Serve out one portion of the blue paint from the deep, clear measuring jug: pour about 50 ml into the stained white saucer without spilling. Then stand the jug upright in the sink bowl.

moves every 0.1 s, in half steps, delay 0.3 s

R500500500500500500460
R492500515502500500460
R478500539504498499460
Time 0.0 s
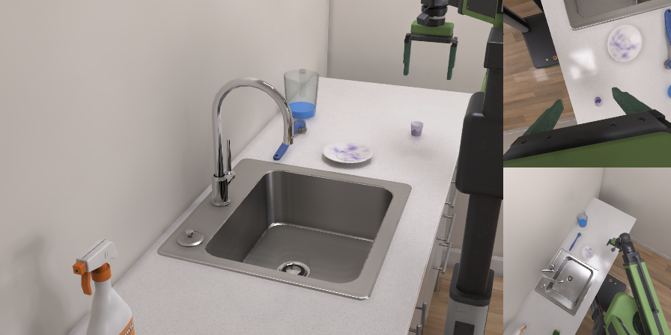C527 R624658696500600500408500538110e634591673

R458500569508496497463
R442498595512492498500
R430498609516492498500
R423496617518490499500
R417496616518490499500
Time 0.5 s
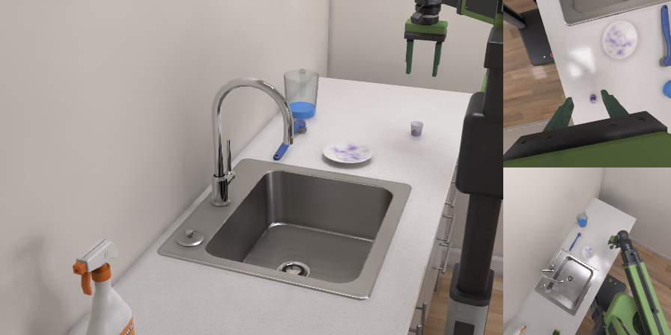C527 R620658703501600503407500537056e631591677

R415494615517490496500
R412494613516492498500
R410492611518492499500
R406492608518490499500
R405490606518490499500
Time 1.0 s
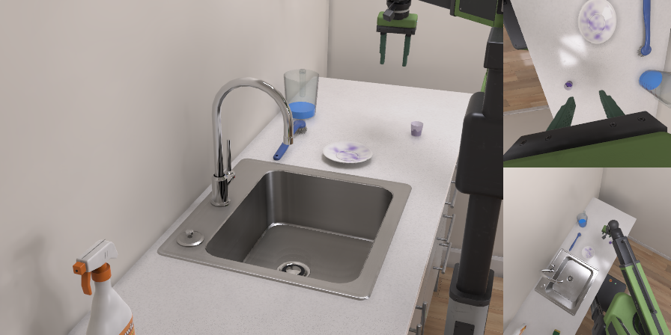C527 R604657727502599514405498531055e615591693

R401490603518490499500
R399488603518490500500
R397488599518488500500
R396488597516488500500
R394486592516490500500
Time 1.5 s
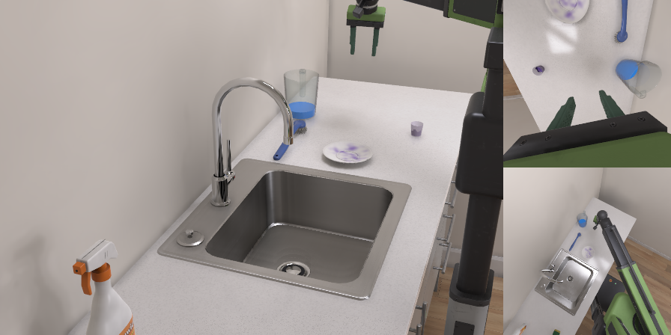C527 R584655749503597526403496524055e597591709

R393486588516490500500
R405486576516490500500
R425488560512492500500
R450492538508494501500
R475494521
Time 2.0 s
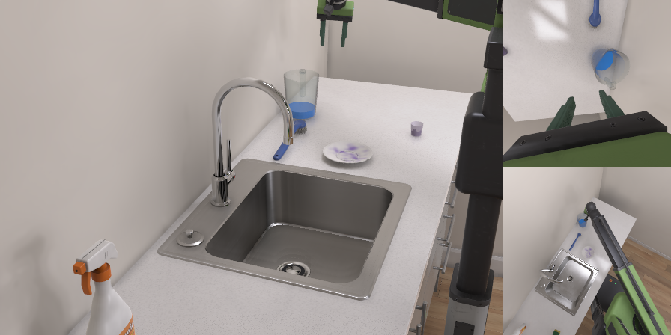C527 R562653769501593537401494516055e577591722

hold
R498498502
hold
hold
R500502500
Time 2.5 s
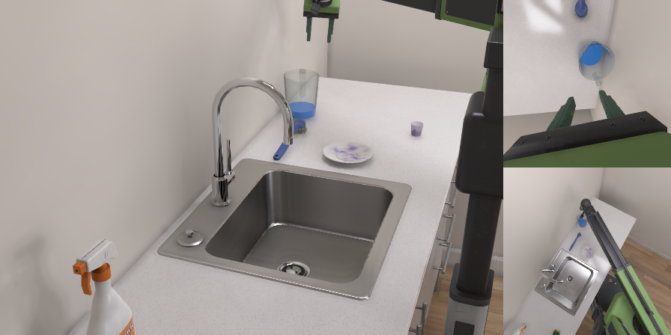C527 R554652775499591541401494512055e568591727

R500510500e500512498
R500526500e500526498
R500544500e500542502
R500562500e499552506
R502570500e499558508
R502568500e499558506
R502566502e499558504
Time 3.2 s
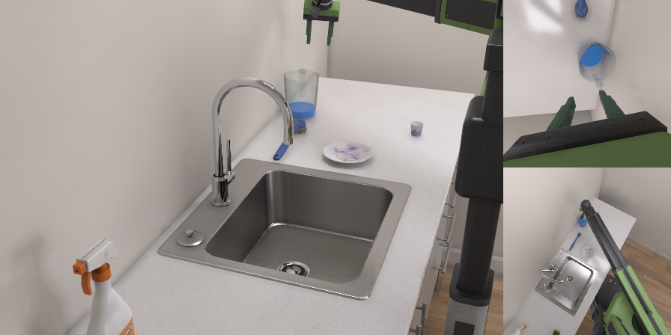C527 R554655775499591541401493512055e568594727

R500568500e500558502
R500562500e498558500
R500552500e499556492
Re499538492
hold
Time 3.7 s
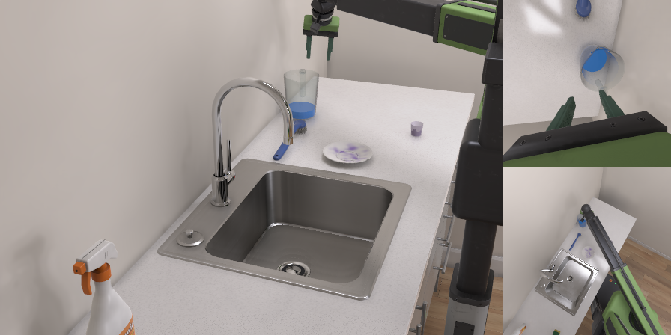C527 R554668775499592539401494512055e568606728

hold
R500500500
hold
hold
R500504500
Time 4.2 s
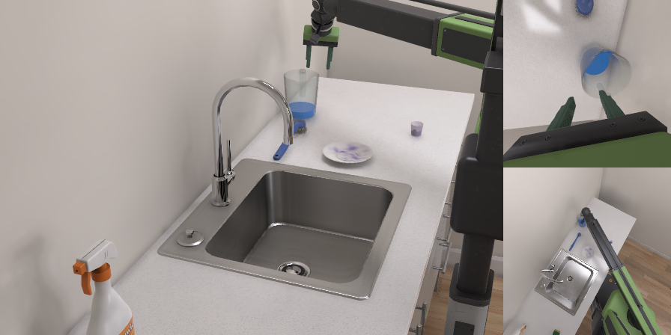C527 R554675775499591541401493512055e569614727

R500516500e500516498
R500534500e500534500
R500552500e500548502
R500566500e499556506
R502570500e499558508
R502568502e499558506
R500558502e500558498
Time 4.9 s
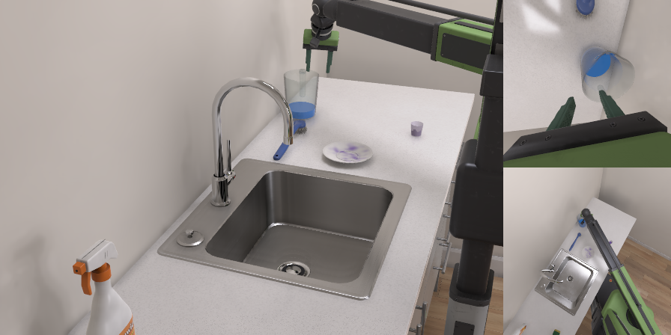C527 R554679775499591541401493512055e568618727

R500542500e499546492
hold
hold
hold
hold
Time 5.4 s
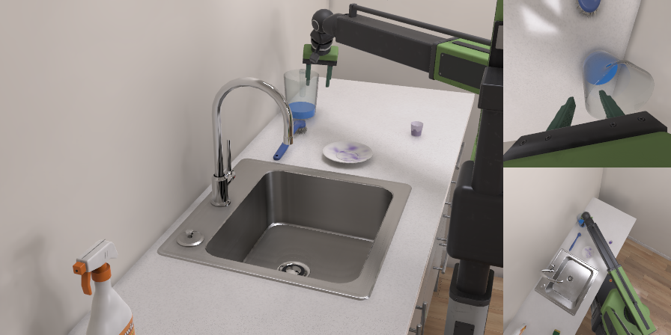C527 R554691775499591540401493512055e568630727

R500500500500500500460
R500500500500500500460
R500500500500500500460
R500500500500500500466
hold
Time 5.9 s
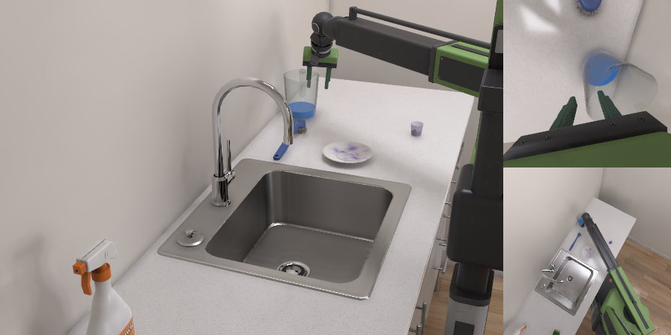C527 R554692775499591541401493512041e568631727

hold
hold
hold
R510500489500506500500
R521500477500512500500
R539498453500522500500
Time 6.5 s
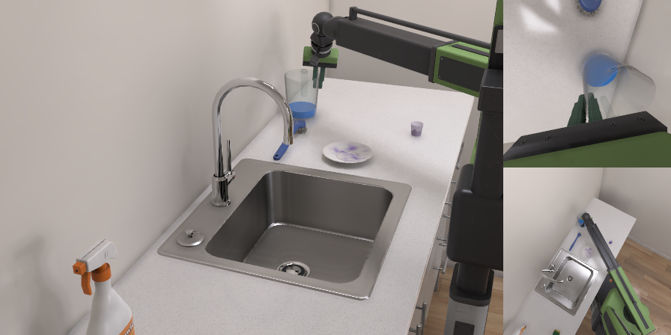C527 R554692775499591541401493512007e569631727

R551498436500530500500
R561498422500536500500
R564500416500538500500
R567500412500540498500
R565500412500540500500
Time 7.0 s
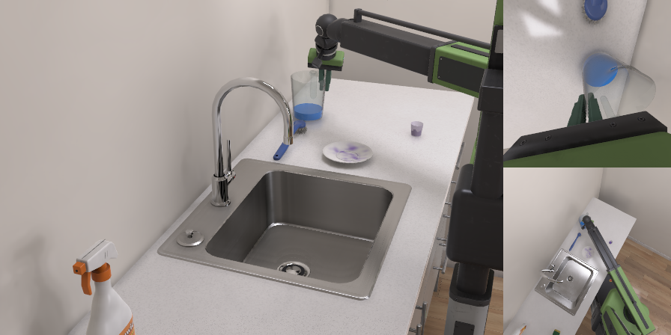C527 R560692767504591541404493525007e571631721

R567500412500542500500
R567500412498542500500
R565498412498542498500
R563498412498542498500
R560498415500540500500
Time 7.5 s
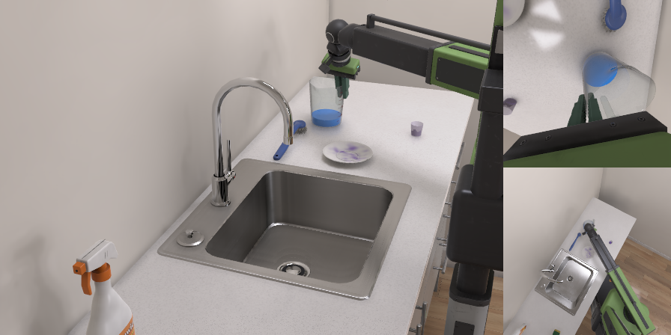C527 R574692749516591538415493552007e577631705

R555498423500536500500
R541500439500528500500
R528500457500520500500
R517500476500512500500
hold
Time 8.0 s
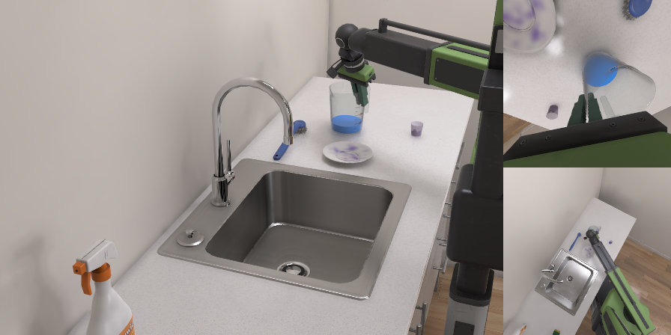C527 R587692731527591531434494574007e583631691

hold
hold
hold
R500500500500500500539
hold
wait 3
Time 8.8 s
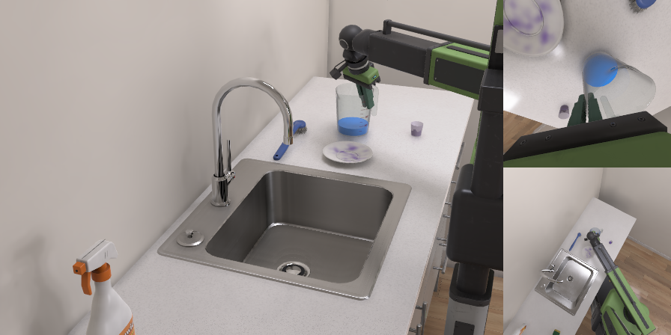C527 R589692727528591529439494579007e586631687

hold
hold
hold
hold
hold
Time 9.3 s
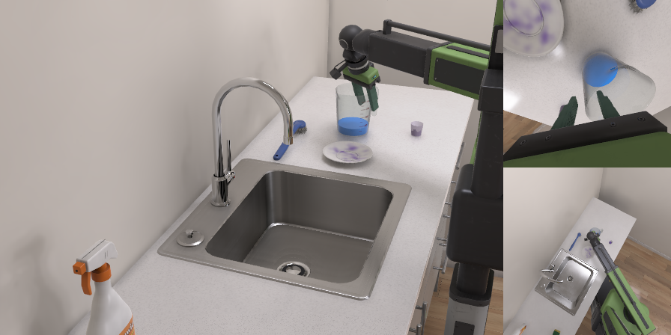C527 R589692727528591529439494579046e586631687

R500496500
R500484500e498486500
R500468500e498468500
R500450500e496454497
R500434500e495446495
R500430500e493442495
R500430500e494442497
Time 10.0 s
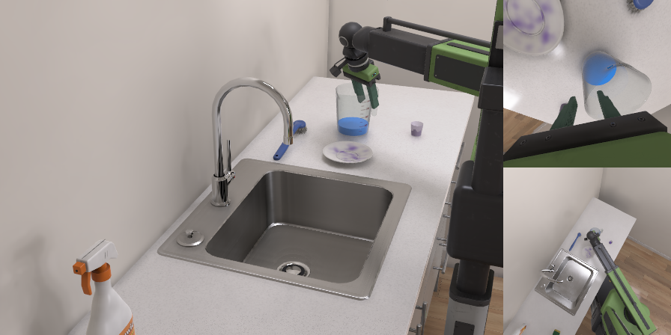C527 R589689727528591529439494579046e585629687

R502432500e496442497
R502432502e498442500
R500434502e498442500
R500442500e501442504
R500458500e503454505
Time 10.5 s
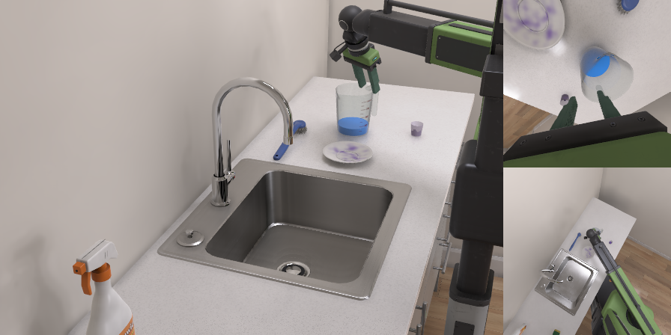C527 R589676727530590531439493579046e585617687

hold
hold
hold
hold
R504508503494502503533
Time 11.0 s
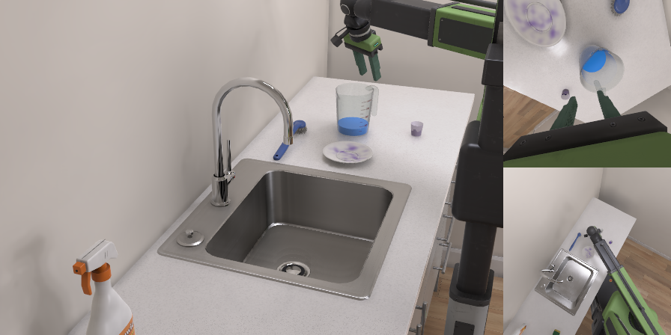C527 R589667727528591529439494579046e585606687

R507516507485504508500
R509524511473506517500
R510526516467508522500
R512524518464508525500
R509518519464508527500
R509512521465508532500
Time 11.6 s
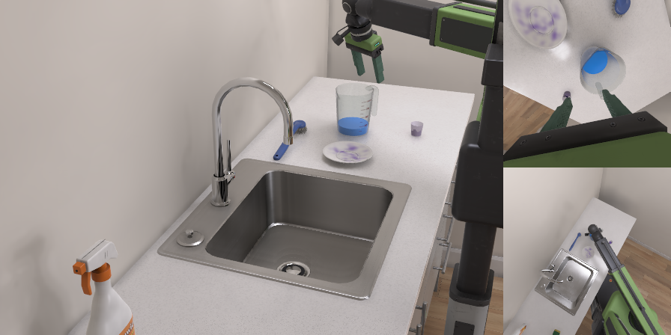C527 R590670728525594522441497580076e588606693

R507506523465506532500
R509498525467506534500
R508490527469504536500
R510484532471504536500
R511476536472502539500
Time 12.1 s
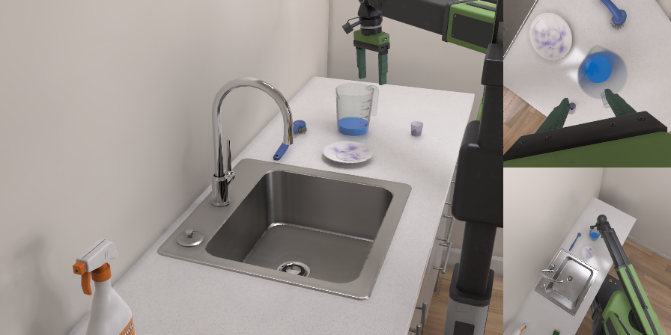C527 R592673732506600496445506583079e600606712

R513470538472502539500
R517462541476502541500
R520456543478502541500
R526450546480500544500
R530446549482500542500
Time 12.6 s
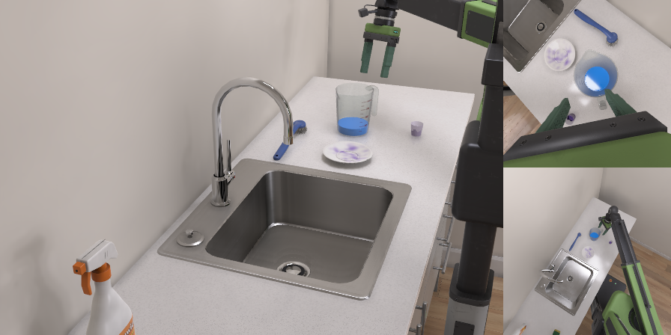C527 R594670739480595475445510583079e616606732

R532444549486500542500
R529450540489500535500
R524460532492500527500
R514476518
R507488509
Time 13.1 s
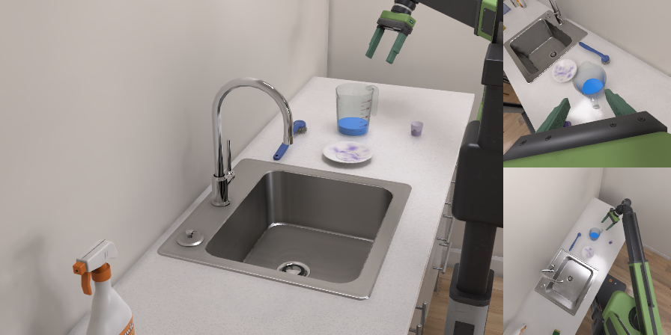C527 R599660748453580463443504582079e636606749

hold
hold
R500500500500500500500
hold
R500502500
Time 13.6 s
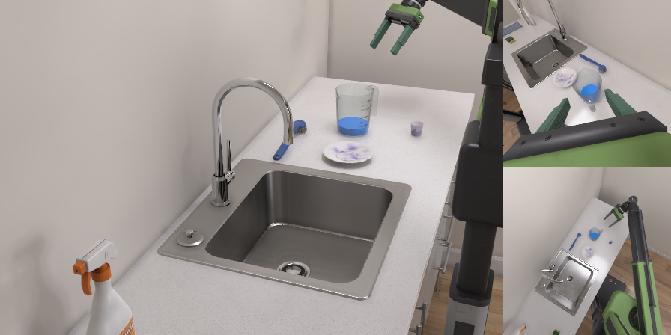C527 R602655752443572460442500582079e644606754

R500510500e500512500
R500524500e500526500
R500540500e500540500
R500556500e498550498
R500568500e495556495
R500568500e495558495
R500568500e496558497
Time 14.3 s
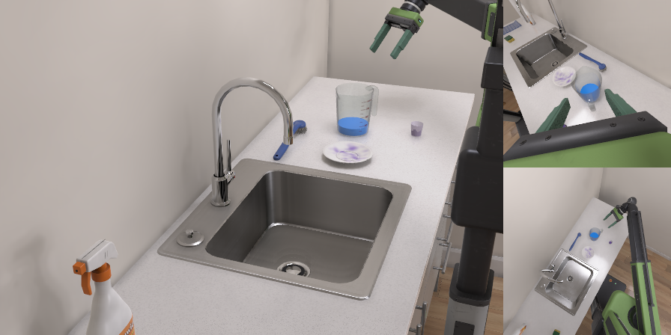C527 R602659752444572460442500582079e644609754

R500564500e500558498
R500566500e498558498
R500564500e500558500
R500564500e500558500
R500564500e500558500
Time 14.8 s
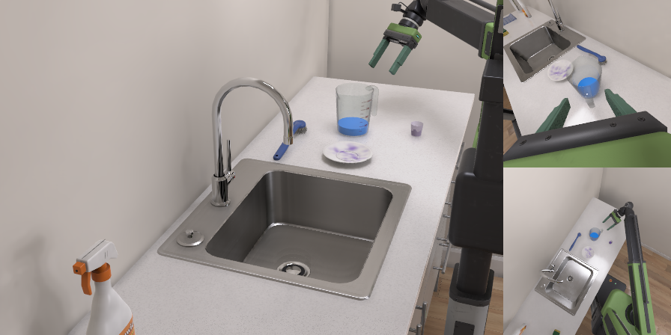C527 R602672752445573461442500582079e644622754

R502564500e500558500
R502564500e500558500
R500562500e500558500
R500562500e500558500
R500556502e504558503
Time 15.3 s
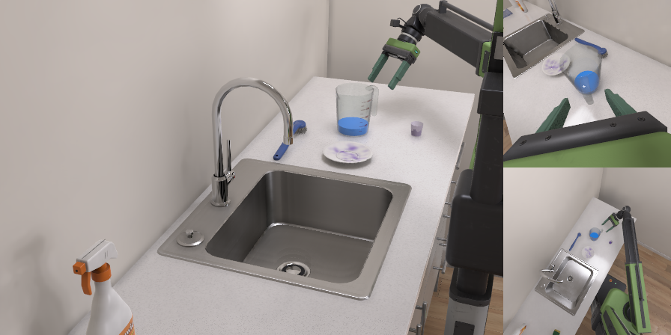C527 R602685752445573461442500582079e644634754

R500544502e505552505
R500528500e504534503
hold
hold
hold
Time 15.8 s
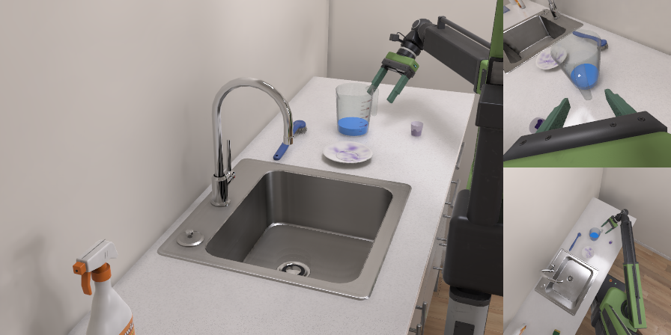C527 R602696753444572460442500582079e644646754

hold
R487500492
R470500480
R454500467
R445500462
R450500465
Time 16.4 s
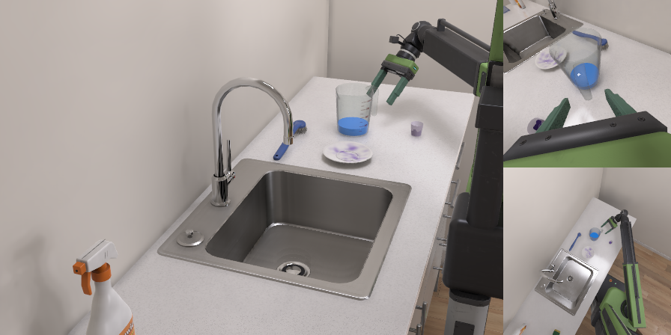C527 R601697752443572460442500582079e644648754

R460498470
R476498481
hold
hold
hold
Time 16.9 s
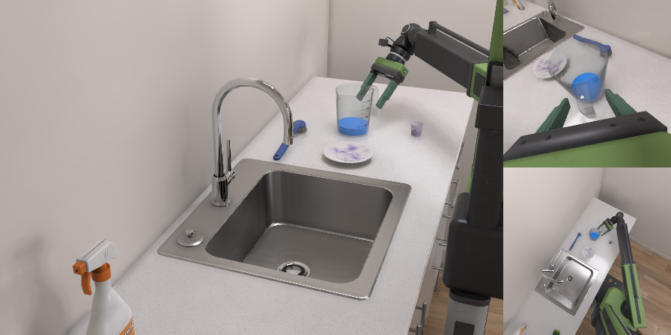C527 R592697745444572460442500582079e635648747

hold
R500500500500500500460
R500500500500500500460
R500500500500500500460
R500500500500500500460
R498500500500500502460
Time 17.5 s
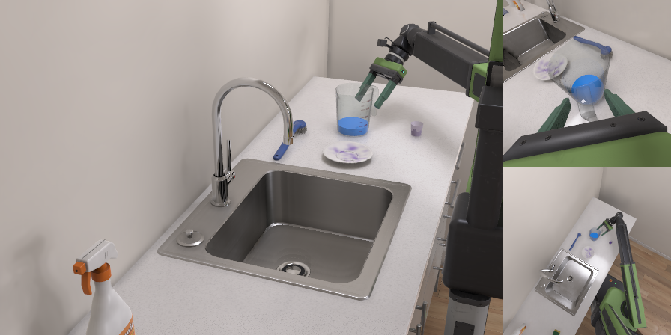C527 R591697744443572460442500582068e634648746

R498500500500500500468
hold
hold
hold
hold
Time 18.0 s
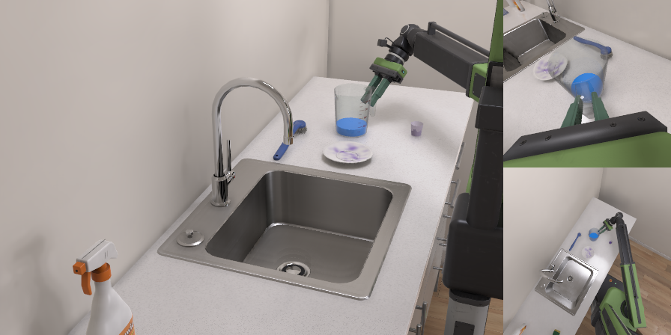C527 R591697744443572460442500582022e634649746

R500496500
R500488500e502488498
R500474500e502474498
R500456500e504460501
R500438500e508450503
R502424500497500504500e511444508
R502422500e511442506
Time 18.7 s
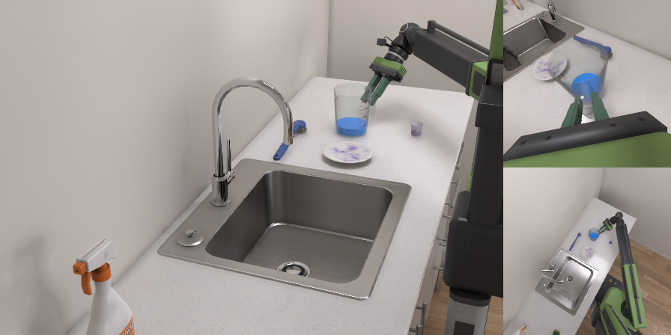C527 R591696744444573460443500582022e634647746

R500424500e509442505
R500432500e504442501
R500432500e504442501
R500432500e504442501
R500430498e504442501
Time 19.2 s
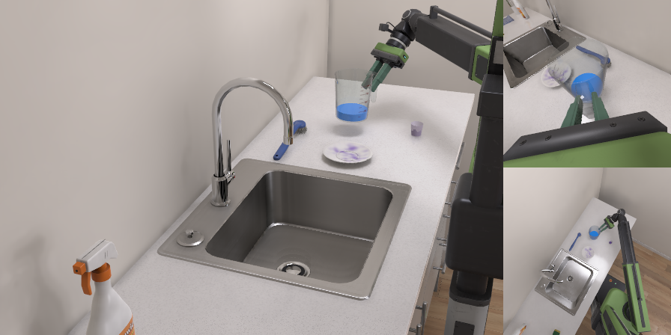C527 R591683744442571459443500582022e635635747

R500432498e504442501
R500432498e504442501
R502432500e504442501
R500436500e502442500
R500444500e498442498
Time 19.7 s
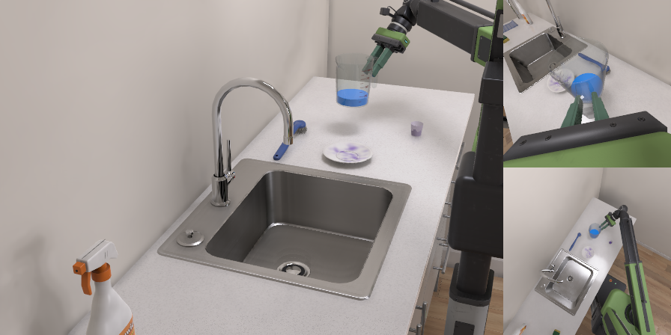C527 R591670744442571459443500582022e635623747

R500460500e497458495
hold
hold
hold
R505510491505500497500
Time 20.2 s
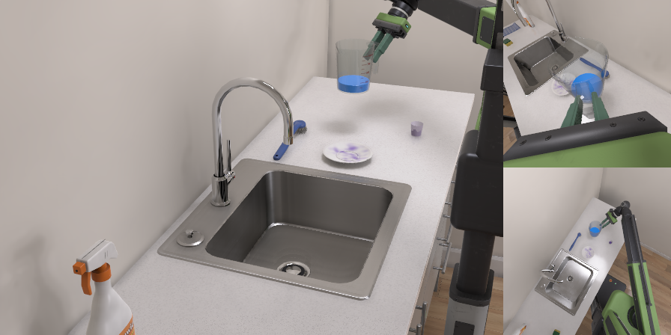C527 R591659744443572460443500582022e634611746

R513526482510500487500
R516542470517500476500
R519552462521500469500
R520554456525500465500
R519550450525500463500
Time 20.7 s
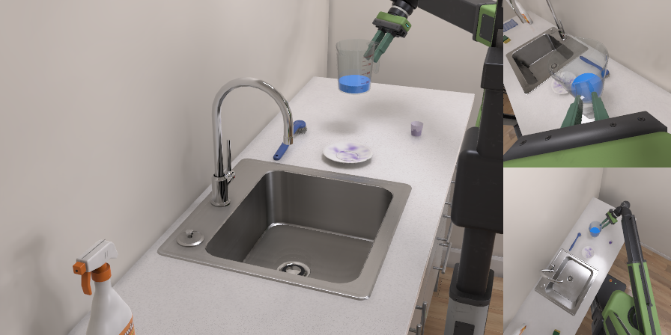C527 R591660743446575462443500582022e634610744

R515542448525500463500
R510536445525500463500
R506528442527500463500
R502522440527500463500
R499514437525500463500
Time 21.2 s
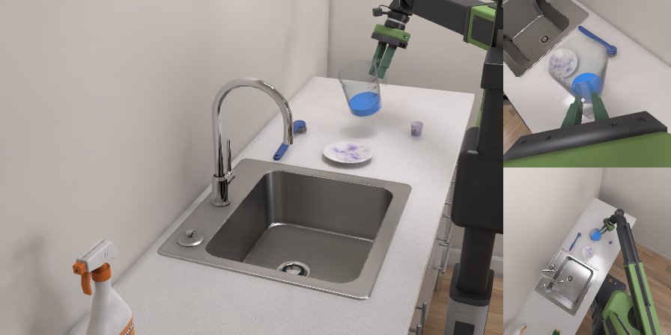C527 R595672734468592478443500582022e624610725

R495508437526500461500
R491500434526500461500
R487492432527498463500
R484484427527500463500
R482478427525500465500
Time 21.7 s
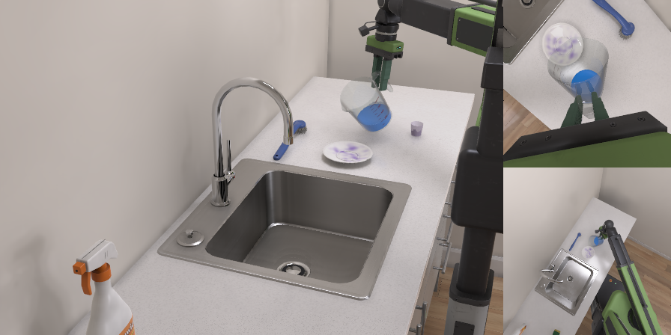C527 R595676721496600498443500582022e609609701

R482476437521500469500
R485478449515500476500
R490486470510500485500
R496492485
hold
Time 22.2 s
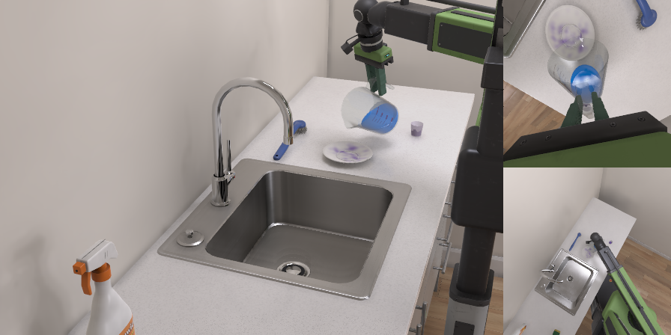C527 R592673707524596517442500582022e592609676

hold
hold
hold
R500498498502500498500
hold
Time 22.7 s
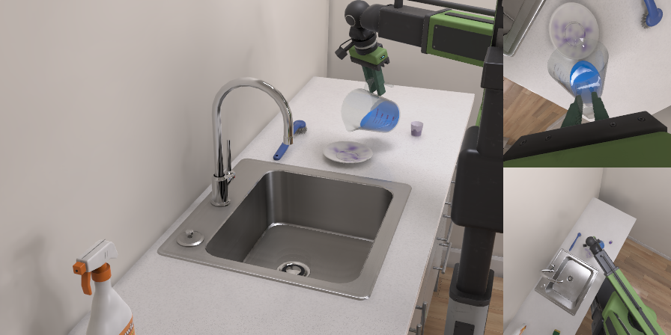C527 R591672703530593521442500582022e588609670

hold
hold
R493490495505500491500
R485478490513500480500
R474462482520500470500
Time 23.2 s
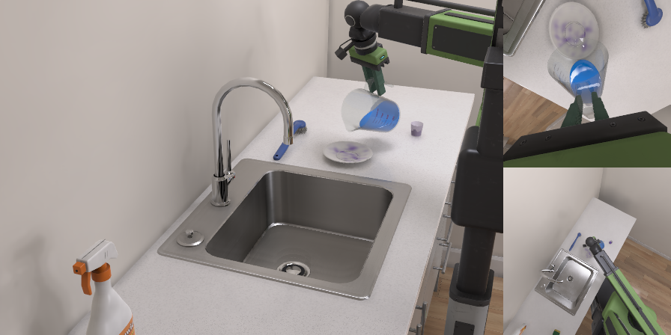C527 R591672703530593522442499582022e587609669

R467452475525500467500
R463442473525500465500
R461436472525500465500
R463438475523500467500
R469446478520500472500
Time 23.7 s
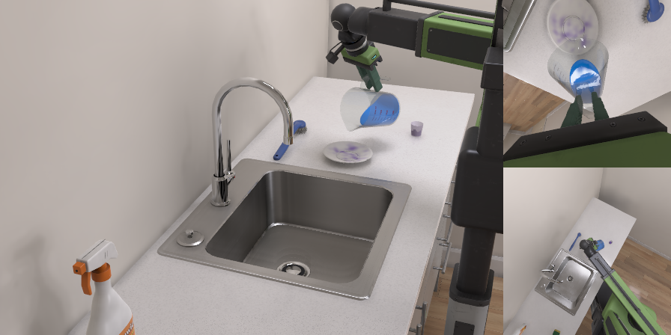C527 R588667701543585531442500582022e577610663

R480462485513500482500
hold
hold
hold
hold
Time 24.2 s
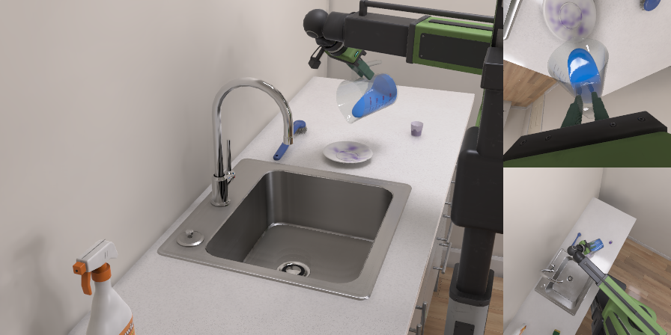C527 R581655696560568542442500582022e561610652

hold
hold
hold
hold
hold
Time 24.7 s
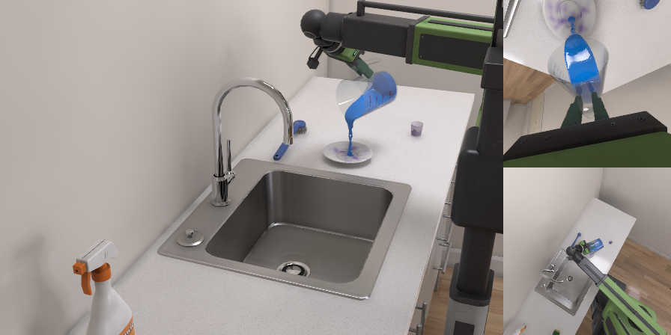C527 R580654695561567543442500582022e560610652

hold
hold
hold
hold
hold
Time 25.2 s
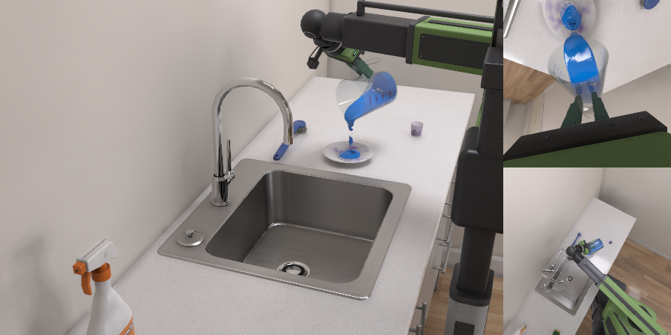C527 R580654695561567543442500582022e560610652

hold
hold
hold
hold
hold
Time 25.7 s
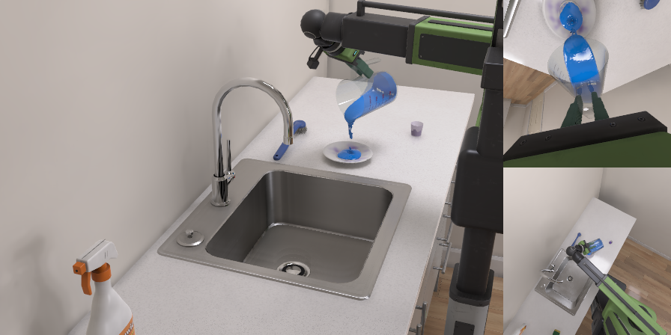C527 R580654695561567543442500582022e560610652

hold
hold
hold
hold
hold
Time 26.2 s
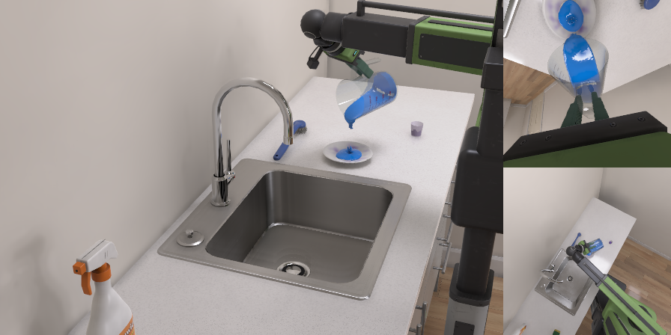C527 R580654695561567543442500582022e560610652

hold
hold
hold
hold
hold
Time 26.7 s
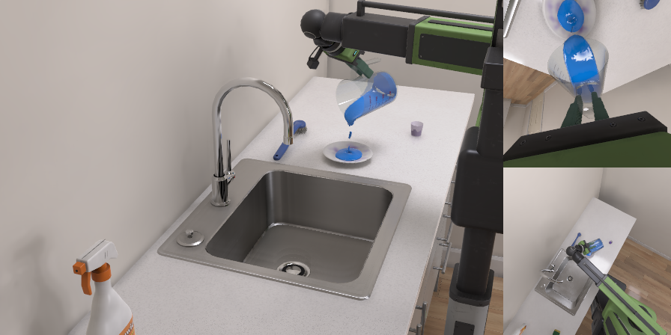C527 R580654695561567543442500582022e560610652

R504502501500500502500
R515524510492500511500
R530546520483500524500
R539562528477500533500
R543566528475500537500
